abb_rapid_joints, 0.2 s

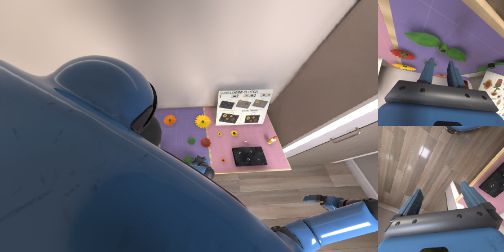R joints 26 18 94 0 -112 -26, 488 -416 236, 0 0 -100, 0 100 0, 94. L joints -46 -18 93 -36 -92 118, 287 191 61, 24 59 -77, -93 37 0, 34. Torso joints 845. Base. Head 45 60. Camera 77 47 954, 35 35 -87, 71 -71 0
T_ROB_R: MoveAbsJ [26.1,17.8,94.0,0.0,-111.9,-26.1], vmax, fine, tool0;
T_ROB_R: g_MoveTo 94.0;
T_ROB_L: MoveAbsJ [-45.8,-18.1,92.5,-36.1,-92.4,118.2], vmax, fine, tool0;
T_ROB_L: g_MoveTo 33.7;
Set_torso [845.0];
Set_base [0.0,0.0,0.0];
Set_head [45.1,59.9];

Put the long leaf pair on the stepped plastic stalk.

T_ROB_L: MoveAbsJ [-44.9,-17.3,88.3,-36.5,-89.0,119.1], vmax, fine, tool0;
Set_base [0.1,-0.1,0.0];
